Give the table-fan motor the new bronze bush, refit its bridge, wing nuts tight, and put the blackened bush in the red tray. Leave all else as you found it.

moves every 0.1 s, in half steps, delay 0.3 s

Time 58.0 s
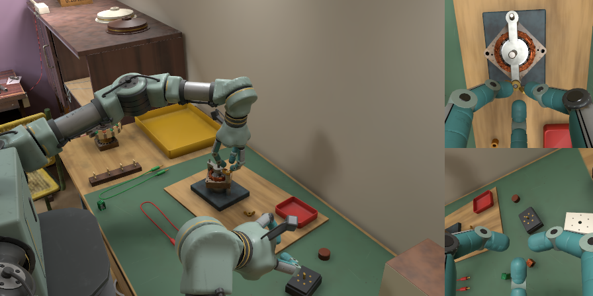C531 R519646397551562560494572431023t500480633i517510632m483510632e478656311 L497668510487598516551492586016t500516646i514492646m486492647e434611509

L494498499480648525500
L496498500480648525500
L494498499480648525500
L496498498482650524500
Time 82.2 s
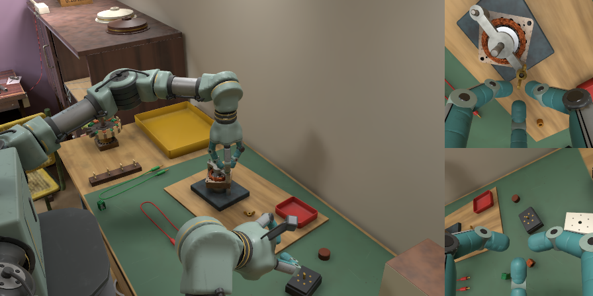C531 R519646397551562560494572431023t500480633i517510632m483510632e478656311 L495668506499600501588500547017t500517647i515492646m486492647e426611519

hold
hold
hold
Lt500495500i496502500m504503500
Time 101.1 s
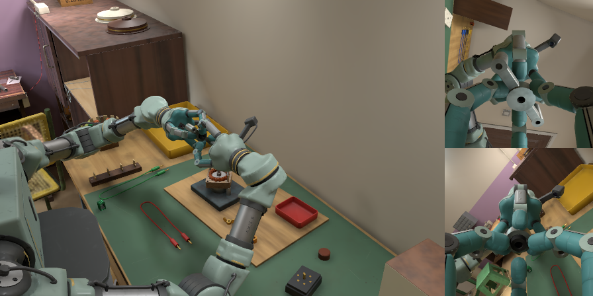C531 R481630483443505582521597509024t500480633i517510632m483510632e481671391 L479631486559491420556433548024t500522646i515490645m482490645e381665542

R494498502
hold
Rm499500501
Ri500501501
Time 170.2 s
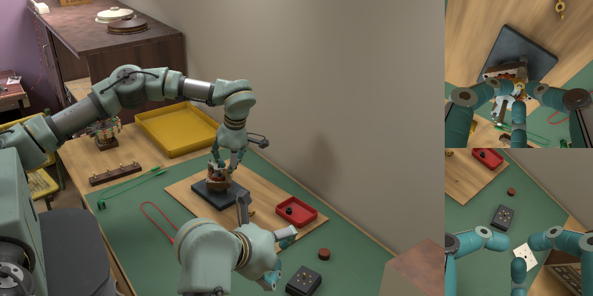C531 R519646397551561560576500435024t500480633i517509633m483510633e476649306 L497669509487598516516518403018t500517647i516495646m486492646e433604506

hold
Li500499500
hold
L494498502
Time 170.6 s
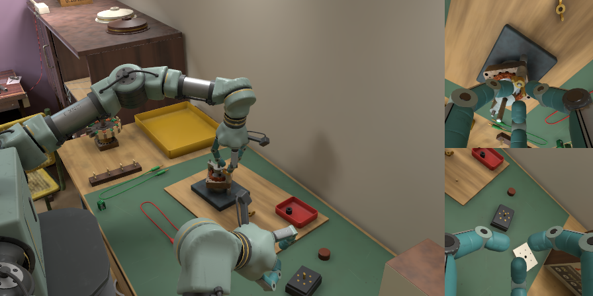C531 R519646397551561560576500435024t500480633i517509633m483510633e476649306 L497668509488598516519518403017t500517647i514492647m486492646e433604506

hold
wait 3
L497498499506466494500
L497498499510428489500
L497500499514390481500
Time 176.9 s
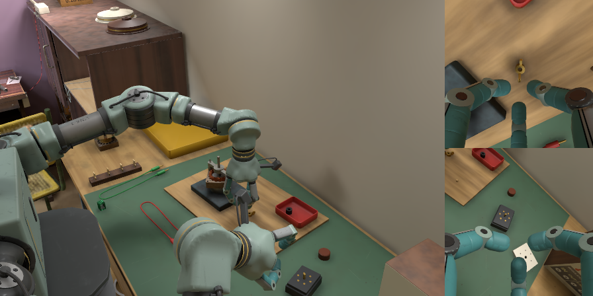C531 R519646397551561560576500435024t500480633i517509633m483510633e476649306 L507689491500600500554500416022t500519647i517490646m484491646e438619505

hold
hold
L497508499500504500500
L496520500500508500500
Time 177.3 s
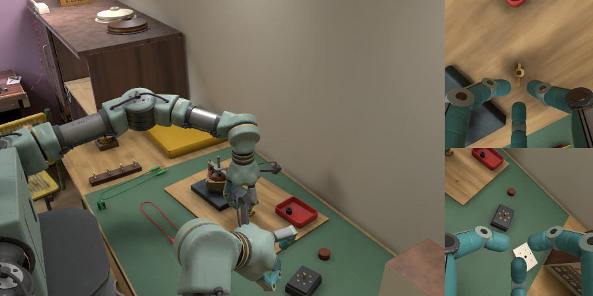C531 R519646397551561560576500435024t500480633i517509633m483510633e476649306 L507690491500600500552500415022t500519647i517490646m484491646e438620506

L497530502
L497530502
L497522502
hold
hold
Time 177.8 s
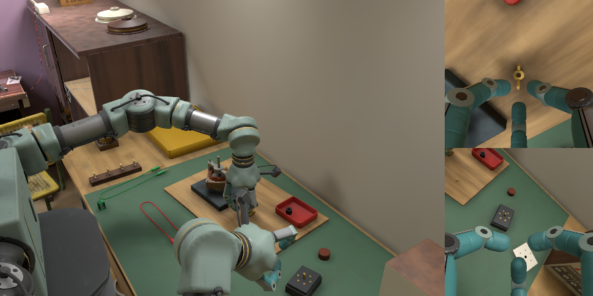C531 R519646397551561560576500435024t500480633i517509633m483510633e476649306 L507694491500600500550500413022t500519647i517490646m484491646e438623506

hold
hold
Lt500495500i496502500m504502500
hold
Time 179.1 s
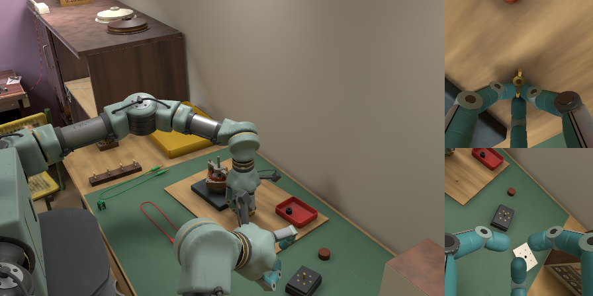C531 R519646397551561560576500435024t500480633i517509633m483510633e476649306 L506696491500600500549500413004t500509647i510494647m491495647e438624506

Lt500489494i487508492m510506493
L497498499t500489494i487508492m511506493
hold
L497490499
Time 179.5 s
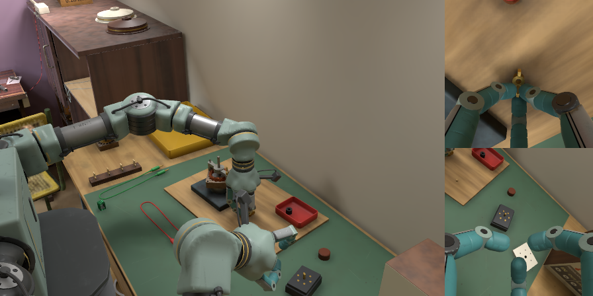C531 R519646397551561560576500435024t500480633i517509633m483510633e476649306 L506696491500600500549500413002t500508647i509494647m493496647e438624506

L497478499
L497454502e502488496
L496426500e498466494
L497398502e496450491
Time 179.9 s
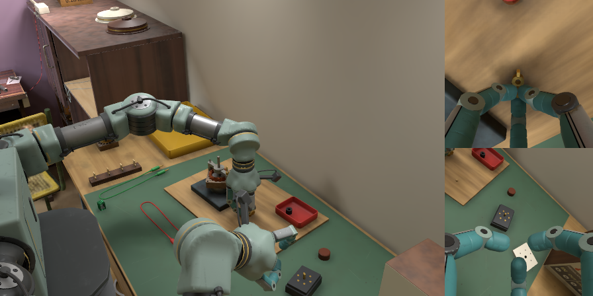C531 R519646397551561560576500435024t500480633i517509633m483510633e476649306 L507696491500600500549500413000t500507647i508494647m494496646e438624506

L496374500
L488362510500502500500
L474362526
L455380553500502500500i489509493m509507494
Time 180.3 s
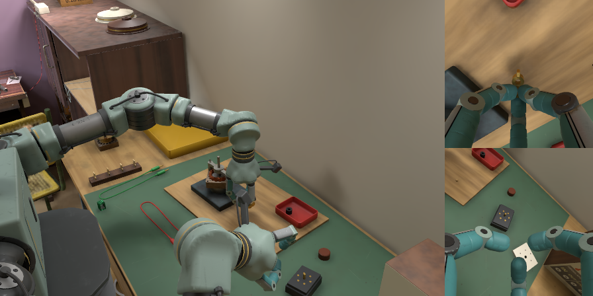C531 R519646397551561560576500435024t500480633i517509633m483510633e476650306 L507687491500600500549500413000t500507647i508494647m494496646e438619506

L437406579
L422438600
L413466613
L408488616500502500500
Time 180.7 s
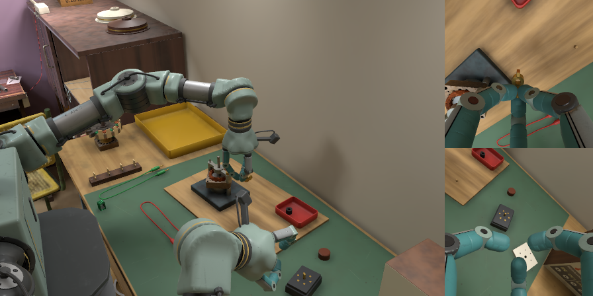C531 R519646397551561560576500435024t500480633i517509633m483510633e476649306 L504665494500600500549500413000t500507647i508494647m494496646e434606507

L407502617
L415518605
L431542585
L453554556
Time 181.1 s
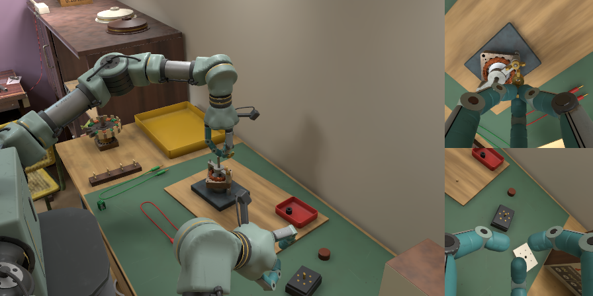C531 R519646397551561560576500435024t500480633i517509633m483510633e476649306 L489657514501600500548500412000t500507647i508495647m494496646e416600524

L476556530i490510492
L490540511
L497522502
L497508499500502500500
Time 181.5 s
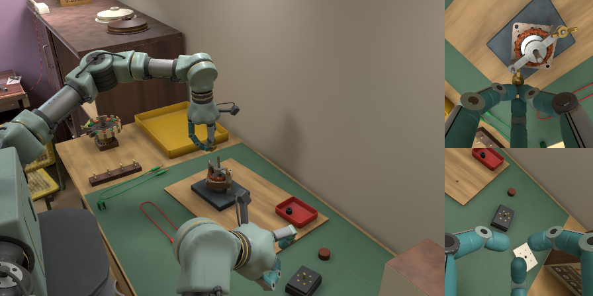C531 R518646397551561560576500435024t500480633i517509633m483510633e475649306 L479663526501600500548500412000t500507647i508495647m494496646e408603531

hold
hold
hold
hold
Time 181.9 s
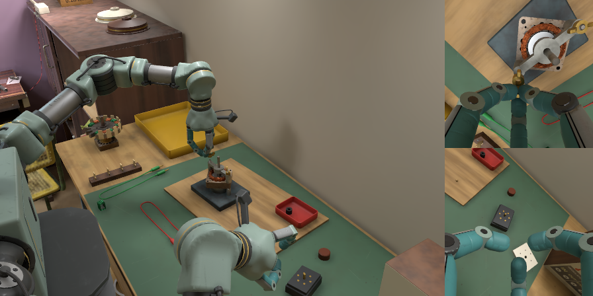C531 R519646397551561560576500435024t500480633i517509633m483510633e476649306 L478668528500600500548500412000t500507647i508495646m494496646e407606533

hold
L499496498
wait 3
L499504498498494501500
L499510498498490504500
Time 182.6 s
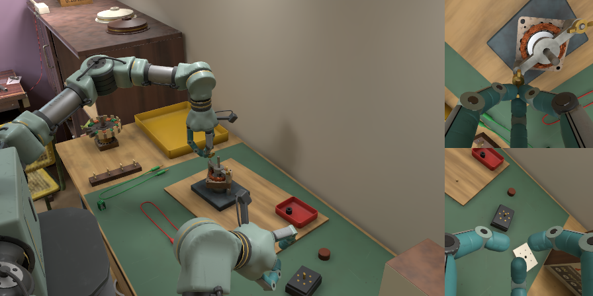C531 R519646397551561560576500435024t500480633i517509633m483510633e476649306 L479668528500600500547500412000t500507647i508495646m494496646e408606533

L499514498498490504500
L499514498
L497512499
L497510499i490510493m508507495
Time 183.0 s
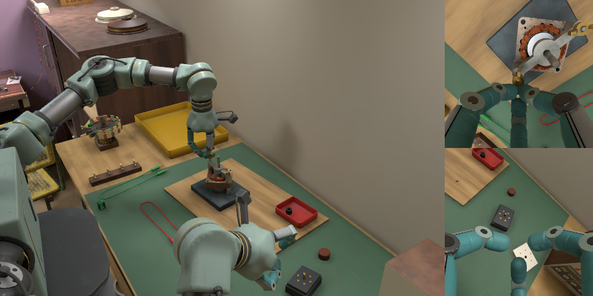C531 R519646397551561560576500435024t500480633i517509633m483510633e476649306 L479669527499600499550500413000t500507647i508495646m494496646e408606533

hold
L498506501t500488493i489511492m510508493
Lm511508493
hold
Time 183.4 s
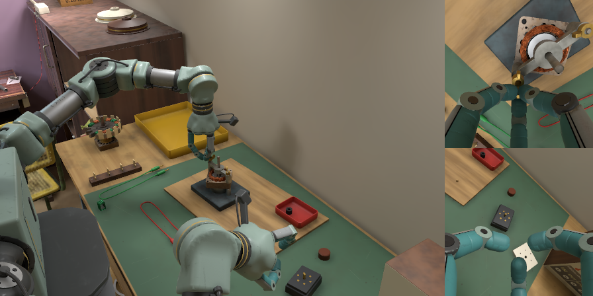C531 R518646397551561560576500435024t500480633i517509633m483510633e476649306 L479671527498600499551500414000t500507647i508495646m493496646e409608533

hold
L498496501
L498490501
L498484501
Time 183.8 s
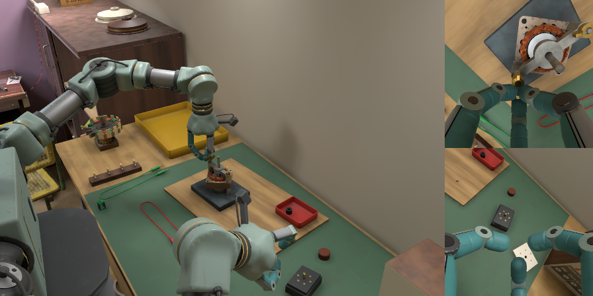C531 R518646397551561560576500435024t500480633i517509633m483510633e476650306 L479671527498600499551500414000t500507646i507495646m493496646e409608533

L498480501
L497482499
hold
hold
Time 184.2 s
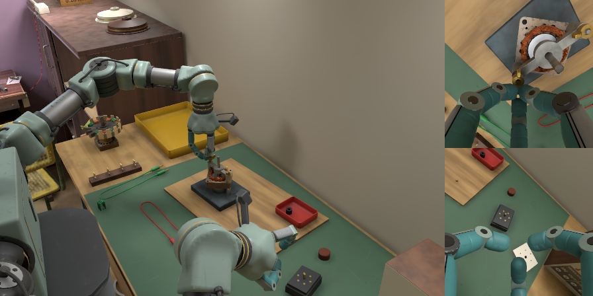C531 R519646397551561560576500435024t500480633i517509633m483510633e476650306 L479670527498600499551500414000t500507646i508495646m494497646e409607532

hold
hold
L497502499498502504500
L497506499497502507500
L497512499
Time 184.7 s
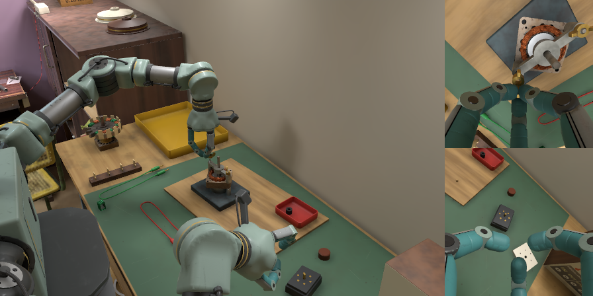C531 R519646397551561560576500435024t500480633i517509633m483510633e476649306 L479669527498600499551500414000t500507646i508495646m494497646e409606532

L498512501
L497512502
L496510500
Li489511492m509507494
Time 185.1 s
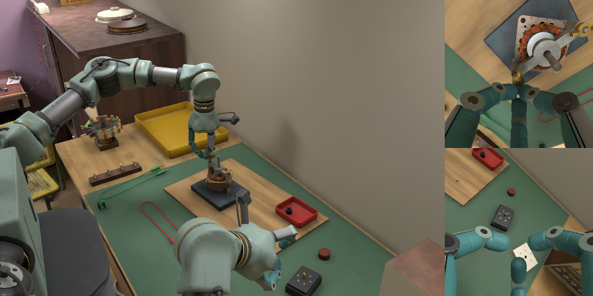C531 R519646397551561560576500435024t500480633i517509633m483510633e476649306 L479670527495600498550500414000t500507646i508495646m494497646e410607531

L497506499
hold
hold
hold
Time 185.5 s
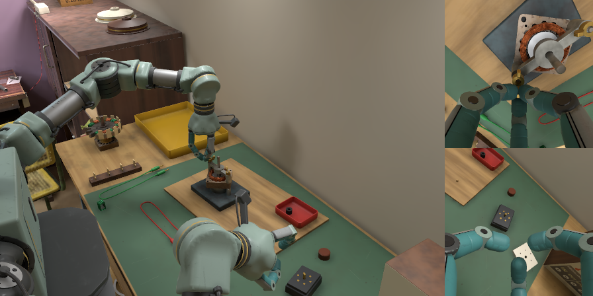C531 R518646397551561560576500435024t500480633i517509633m483510633e476649306 L478672527495600498551500414000t500507646i508495646m494497646e410608532

L499498503500524500500
L500498507500550500500
L499498510500576500500
L501498513500590500500
L504498514500598500500
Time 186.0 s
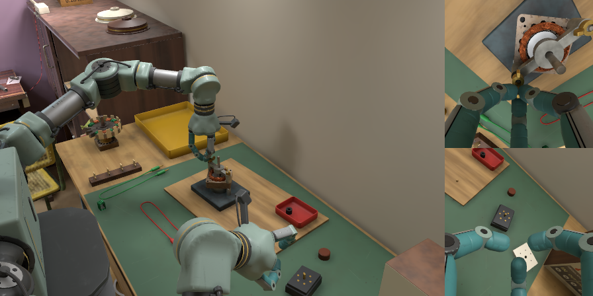C531 R518646397551561560576500435024t500480633i517509633m483510633e476649306 L479672528495600498541500409000t500507646i508495646m494497646e411608531

L506498513500600500500
L507498510499600498500
L508498509499600498500
L510498508499594498500
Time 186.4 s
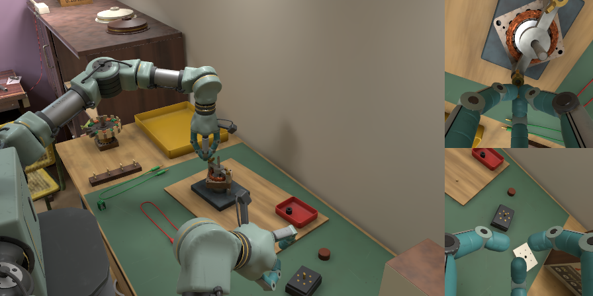C531 R519646397551561560576500435024t500480633i517509633m483510633e476649306 L479672530494600501491500400000t500508647i508496646m493497646e412607530

L509498506502584499500
L507498503502558499500
Lt500487493i490512492
hold
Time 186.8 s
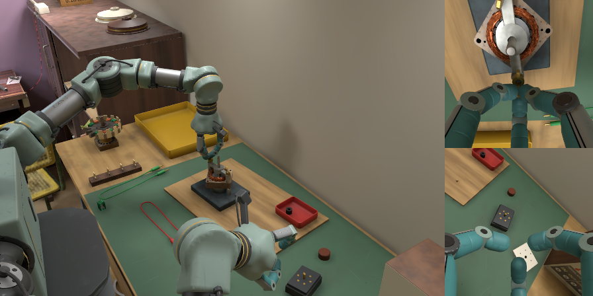C531 R518646397551561560576500435024t500480633i517509633m483510633e476649306 L481672531496600503446500416000t500508647i508496646m493497646e412606530

hold
hold
Lt500490495i492508495m507504496
Lt500496498i497503498m502502498
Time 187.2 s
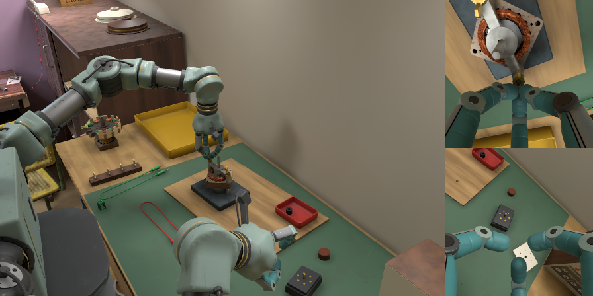C531 R518646397551561560576500435024t500480633i517509633m483510633e476649306 L481672531497600504431501428000t500508647i508496646m494497646e413606529

Lt500501500i501500500m499500500
Lt500502500i502499500m498499500
Lt500503500i503499500m497498500
L497498499t500504500i504498500m496498500
Lt500507499i505497500m495496500
Lt500507499
Lt500504499m497497500
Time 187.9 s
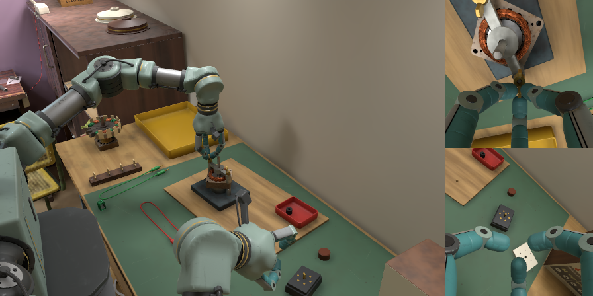C531 R519646397551561560576500435024t500480633i517509633m483510633e476649306 L482672531497600504431501428006t500511647i510495646m491496646e413606529

Lt500501500m498498501
L497496499t500499500
L497486499
L497474499500494500500
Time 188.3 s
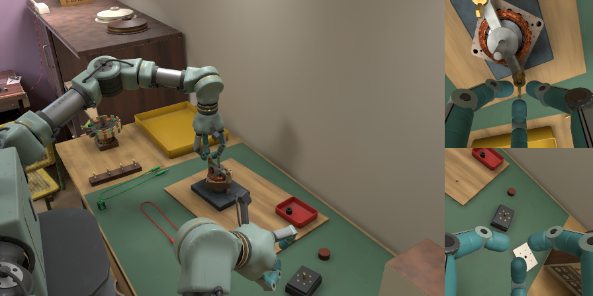C531 R519646397551561560576500435024t500480633i517509633m483510633e476649306 L481672531497600504431501428017t500518646i514492646m486493646e413606529

L497470499499460498500
L497474499498420494500
L496482498497384492500
L496490498497364492500
L496496498496354493500
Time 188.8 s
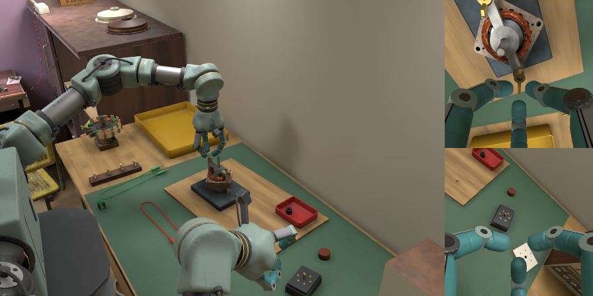C531 R519646397551561560576500435024t500480633i517509633m483510633e476649306 L481669531497600504435501424017t500517646i515492646m486492647e413604529

L496498498494350494500
L496498498493348497500
L496498498492348498500
L498498497490348499500
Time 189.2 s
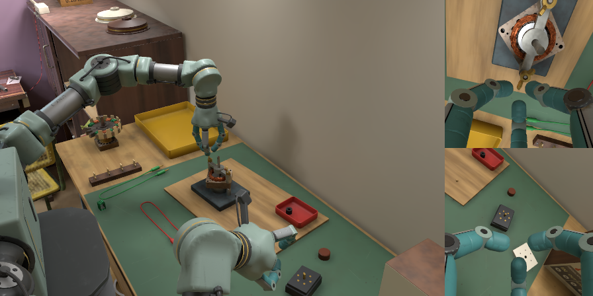C531 R519646397551561560576500435024t500480633i517509633m483510633e476649306 L481667531499600501499501400017t500517646i515492646m486492647e411605530

L498498497490348499500
L498498497489350502500
L496498498488350503500
L496498498487350506500
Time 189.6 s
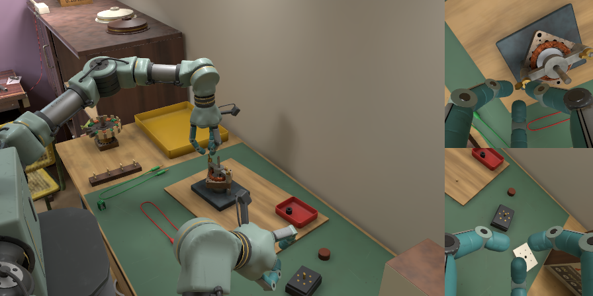C531 R519646397551561560576500435024t500480633i517509633m483510633e475649306 L481667530502600497574497433017t500517646i515492646m486492647e409607532

L496496498487348506500
L498498497485348507500
L498498497484350508500
L496498498482350509500
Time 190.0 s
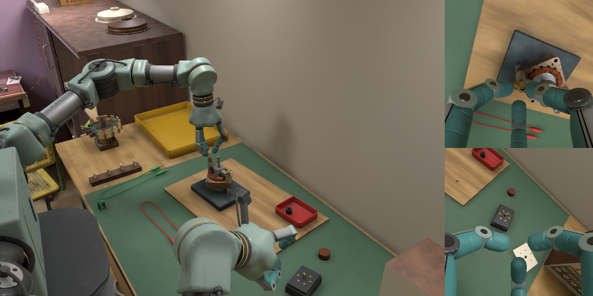C531 R519646397551561560576500435024t500480633i517509633m483510633e476649306 L482667530505600493599496512017t500517646i515492646m486492647e408609534

L496496498482350512500
L496498498480350513500
L498498497478350514500
L498498497479350516500
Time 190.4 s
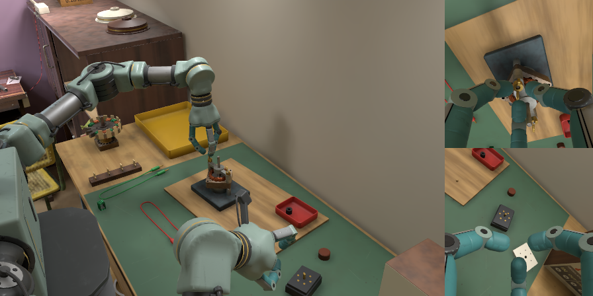C531 R519646397551561560576500435024t500480633i517509633m483510633e476649306 L482667529508599490557504582017t500517646i515492646m486492647e406612536

L498500497478356517500
L500510496481378515500
L501520494485412510500
L501524494494476502500
